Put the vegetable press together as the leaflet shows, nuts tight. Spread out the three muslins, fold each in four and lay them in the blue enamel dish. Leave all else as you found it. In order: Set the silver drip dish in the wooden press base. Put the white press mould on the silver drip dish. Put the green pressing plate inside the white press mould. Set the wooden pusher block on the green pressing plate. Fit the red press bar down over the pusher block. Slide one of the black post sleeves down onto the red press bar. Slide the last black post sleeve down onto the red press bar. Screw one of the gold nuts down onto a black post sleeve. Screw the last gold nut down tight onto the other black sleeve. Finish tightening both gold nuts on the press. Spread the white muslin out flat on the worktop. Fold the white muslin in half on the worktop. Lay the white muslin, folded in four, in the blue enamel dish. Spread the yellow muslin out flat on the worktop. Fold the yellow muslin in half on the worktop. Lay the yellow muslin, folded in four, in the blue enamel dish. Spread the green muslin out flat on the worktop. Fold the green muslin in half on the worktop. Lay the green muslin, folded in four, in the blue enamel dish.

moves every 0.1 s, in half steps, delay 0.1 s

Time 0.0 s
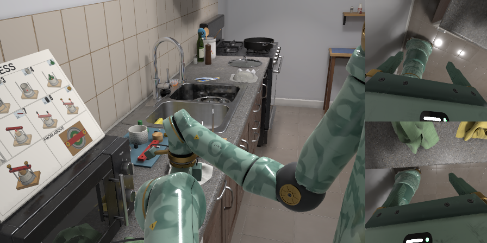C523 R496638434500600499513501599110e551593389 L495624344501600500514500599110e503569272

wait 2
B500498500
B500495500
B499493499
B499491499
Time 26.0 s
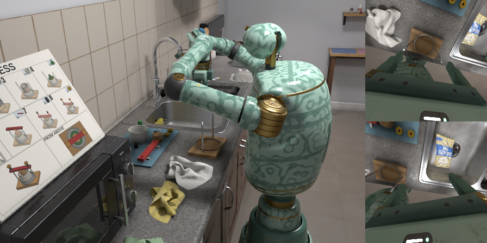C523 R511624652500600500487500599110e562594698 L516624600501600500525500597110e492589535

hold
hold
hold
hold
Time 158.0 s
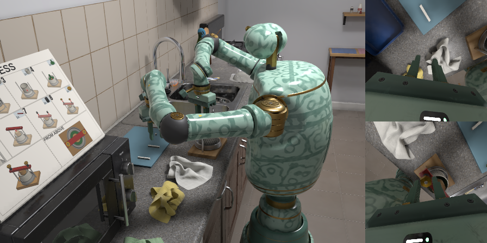C523 R515642580501600500431501572028e528576651 L471644551500600500593500538030e491604484

R502500499500500500497
hold
R502500499500500500497
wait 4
R502500499500506500500
R502498499500518500500
R502498499500528500500
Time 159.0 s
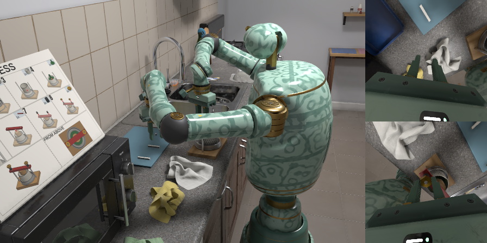C523 R515642580501600500433500574028e528575651 L471644552500600500593500538030e491604484

R502498499500532500500
R502498499500532500500
R502498499500532500500
R502498499500532500500
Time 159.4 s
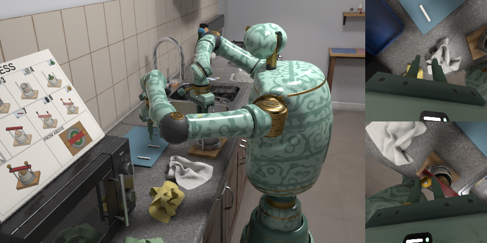C523 R515642580500600500454500589028e530571650 L471644551500600500593500538030e491604484

R500498500500532500500
R500498500500530500500
R500498500500530500500
R500498500500532500500
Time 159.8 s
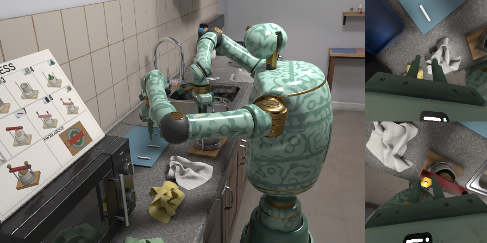C523 R515643580500600500473500596028e532569649 L471644551500600500593500538030e491604484

R500498500500532500500
R502498499500530500500
R502498499500530500500
R502498499500532500500
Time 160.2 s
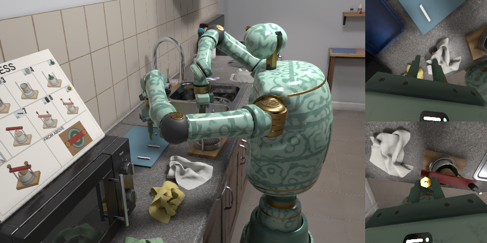C523 R515643580500600499496501600028e533566648 L471644551500600500593500538030e491604484

R502498499500532500500
R502498499500530500500
R502498499500530500500
R502498499500524500500
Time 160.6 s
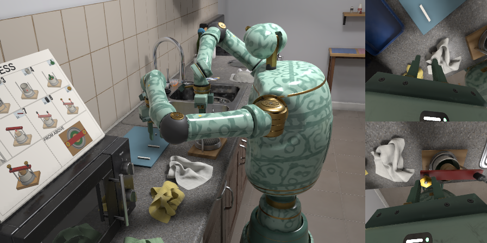C523 R515643580500600499519501598028e535562646 L471644551500600500593500538030e491604484

R502498499500512500500
hold
hold
R502498499500516500500
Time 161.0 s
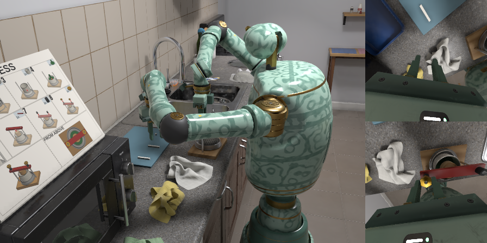C523 R515643580500600499528501596028e536561645 L471644551500600500593500538030e491604484

R502498499500546500500
R502498499499568498500
R502498499501574498500
R502498499502576499500
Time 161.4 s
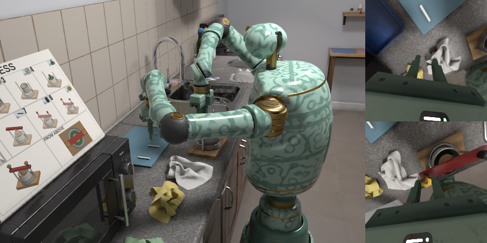C523 R515643580500600499559500580028e539557643 L471644551500600500593500538030e491604484

R502498499500576500500
R502498499500576500500
R502498499500570500500
R502498501500544500500
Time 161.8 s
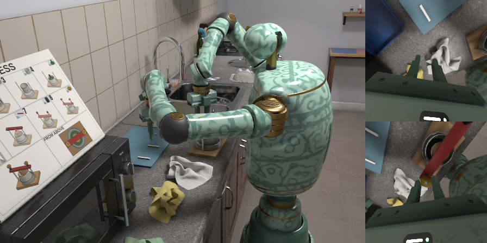C523 R515643580500600499595500531028e545550635 L471644551500600500593500538030e491604484

hold
hold
hold
R502500501500500500515
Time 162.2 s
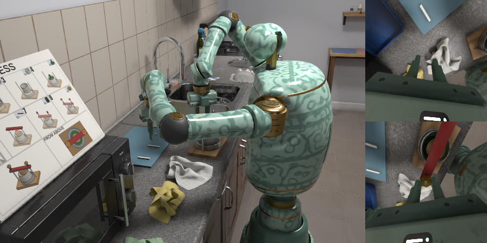C523 R515643580500600499597500524028e546549634 L471644551500600500593500538030e491604484

hold
hold
R500498500
hold
hold
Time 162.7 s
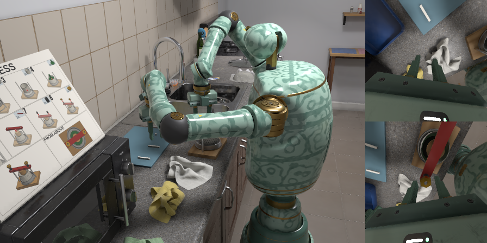C523 R515643580500600499597500523043e546549634 L471644551500600500593500538030e491604484

hold
R502500499500472500500
R502500499500426500500
R501500502501392502500
R499500502499380502500
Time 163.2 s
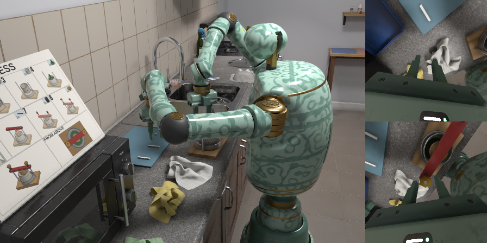C523 R515643580500600499588500547043e543552638 L471644551500600500593500538030e491604484

R498500501499378502500
R500500500501380502500
R502500499501380502500
R502500499500378500500
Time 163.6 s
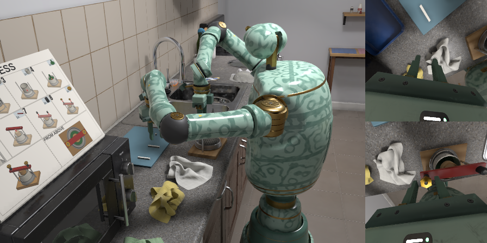C523 R515643580500600499519501598043e535563647 L471644552500600500593500538030e491604484

R500500500500378500500
R500500500501380502500
R502500499501378502500
R502500501500380500500
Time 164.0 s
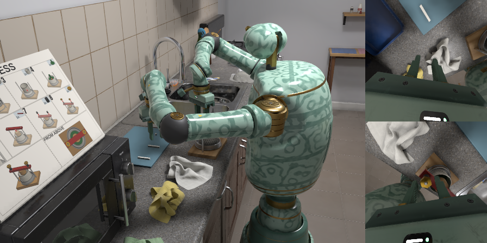C523 R515643580501600499435501576043e528576651 L471644551500600500593500538030e491604484

R501500502500380500500
R500500500501380502500
R502500499501406502500
R504500499500454500500
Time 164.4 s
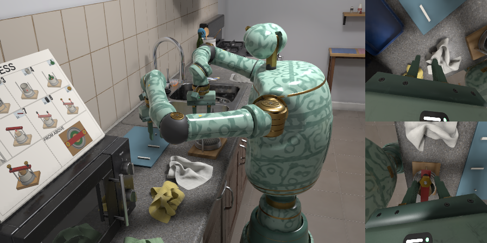C523 R515643580501600500401501488043e523589653 L471644552500600500593500538030e491604484

R502500501500488500500
hold
hold
hold
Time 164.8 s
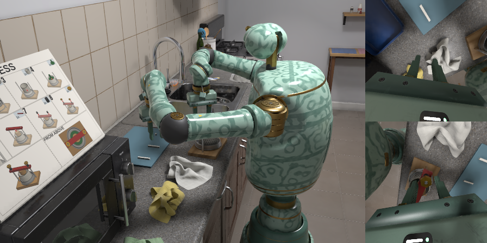C523 R515643580501600500403501476043e523590653 L471644551500600500593500538030e491604484

R502500499500502500497
hold
R502498499500500500497
R502498499500500500497
R500500500500500500497
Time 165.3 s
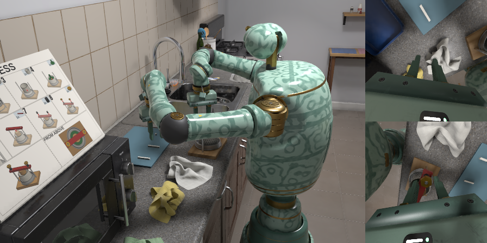C523 R515643580501600500403501476039e523590653 L471644551500600500593500538030e491604484

R500500500500500500497
R500500500500500500497
R502498499500500500497
R502498499500500500497
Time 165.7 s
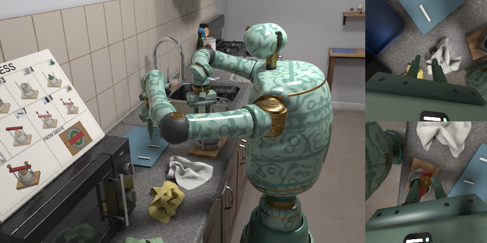C523 R515643580501600500403501476031e523590653 L471644551500600500593500538030e491604484

R502498499500500500497
R502500499500500500497
R502500499500500500497
hold
R502500499500500500497
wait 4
R502500499500518500500
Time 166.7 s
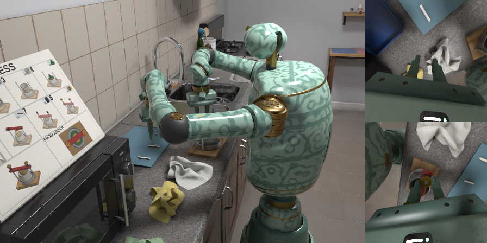C523 R515643580501600500403501476028e523590653 L471644551500600500593500538030e491604484

R502498499500550500500
R502498499500572500500
R500498500500580500500
R500498500500580500500
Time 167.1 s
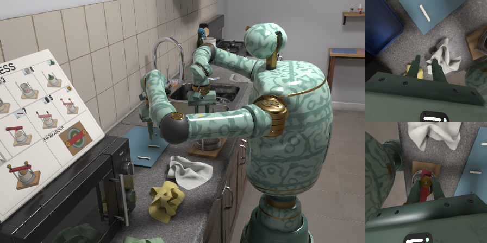C523 R515643580501600500401501515028e526583653 L471644552500600500593500538030e491604484

R500498500501580498500
R500498500501580498500
R499498498500582500500
R499498498500580500500
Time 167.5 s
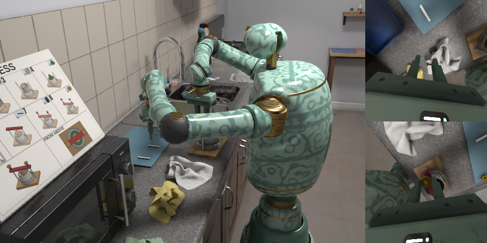C523 R515643580501600500422501562028e528576651 L471644551500600500593500538030e491604484

R499498498500580500500
R501496498502580499500
R502496499502582499500
R502496499500582500500
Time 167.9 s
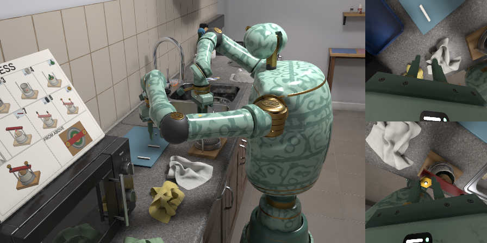C523 R515643580501600500478501598028e533566647 L471644552500600500593500538030e491604484

R502498499500580500500
R502498499500578500500
R501498498500580500500
R501498498499580498500
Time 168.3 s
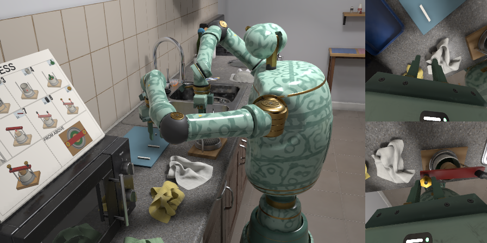C523 R515643580500600499529501596028e537560644 L471644551500600500593500538030e491604484

R502498499499580498500
R502496499502580499500
R502496499502580499500
R502496499500580500500
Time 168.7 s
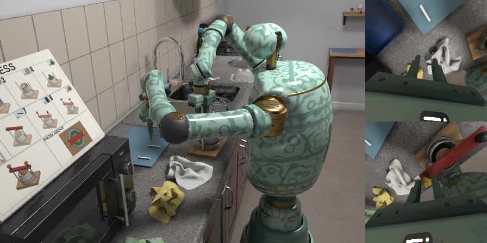C523 R515643580500600499582500557028e544551636 L471644551500600500593500538030e491604484

R502496499500564500500
R502496499500532500500
hold
hold
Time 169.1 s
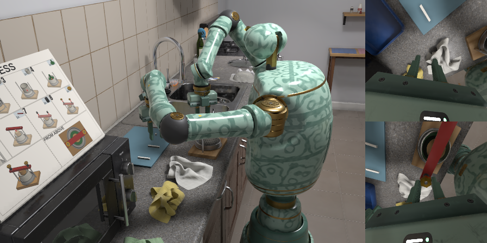C523 R515643580500600499597500523028e547548633 L471644551500600500593500538030e491604484

R502500499500500500515
hold
hold
hold
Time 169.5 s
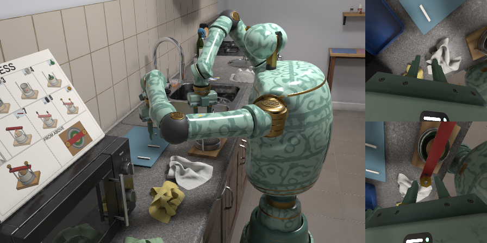C523 R515643580500600499597500523043e547548633 L471644551500600500593500538030e491604484

hold
R501498502500474500500
R501498502500426500500
R501500502501390502500
R498500501499378502500
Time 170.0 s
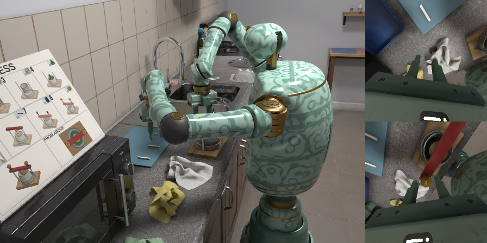C523 R515643580500600499589500545043e544551636 L471644551500600500593500538030e491604484

R498500501499378502500
R500500500501378502500
R502500499501378502500
R502500499500380500500
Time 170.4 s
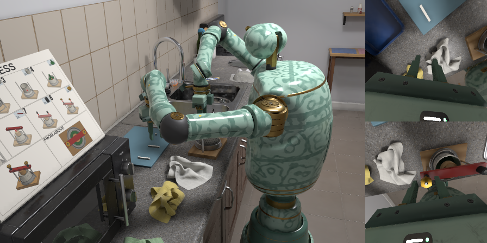C523 R515643580500600499519501598043e535562646 L471644551500600500593500538030e491604484

R501500502500380500500
R501500502501380502500
R501500502501380502500
R502500499500380500500
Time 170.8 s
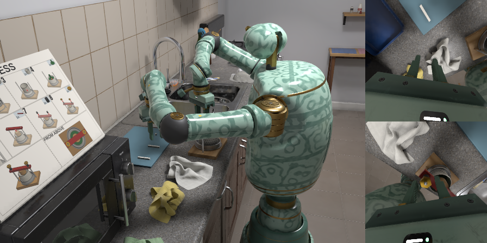C523 R515643580501600499435501576043e529575651 L471644552500600500593500538030e491604484

R500500500500380500500
R501502502501378502500
R502500501501406502500
R502500499500452500500
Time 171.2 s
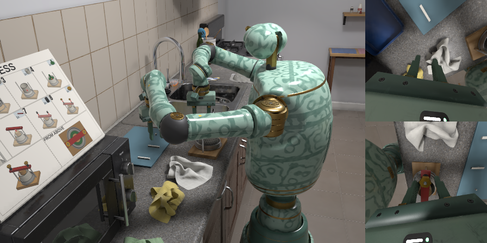C523 R515643580501600500400501498043e524587652 L471644551500600500593500538030e491604484

R502500499
hold
hold
R502498499
hold
